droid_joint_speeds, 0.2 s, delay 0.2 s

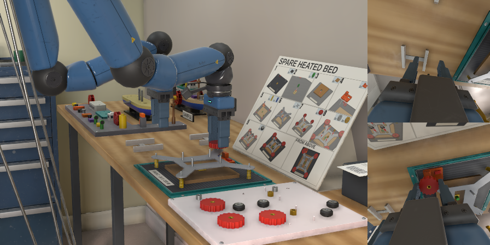R joints -28 29 67 0 -96 29, 543 33 51, 1 0 -100, 0 -100 0, 49. L joints 2 3 108 0 -111 -2, 446 225 74, 0 0 -100, -1 -100 0, 50. Torso joints 727. Base. Camera -97 -1289 405, 37 91 -20, 93 -38 0

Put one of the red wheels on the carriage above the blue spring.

[0.00, 0.01, -0.02, 0.01, 0.01, 0.00, 0.59, 0.00, 0.01, -0.01, 0.00, 0.00, 0.00, 0.47, 0.000, 0.000, 0.000, 0.00]
